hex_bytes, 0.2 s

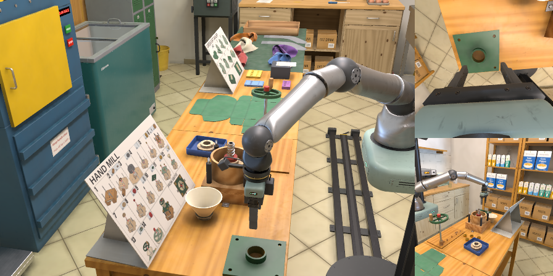R 113 712 927, 1 100 1, 22 -1 98, 76. Base. Camera 851, -1 46 89, 100 2 0

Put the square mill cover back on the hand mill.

7AF7459848008008004E8800800800
